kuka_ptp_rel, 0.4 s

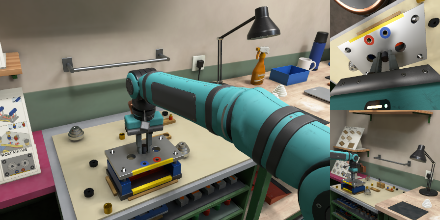R joints 19 -16 116 0 79 12, 470 -140 123, 0 0 -100, 51 86 0, 18. Camera 8 333 601, 56 -69 -45, -77 -64 4

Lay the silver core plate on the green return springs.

PTP_REL {A1 -0.01, A2 0.12, A3 0.92, A4 0.00, A5 -1.03, A6 0.02}
GRIP(0.0)
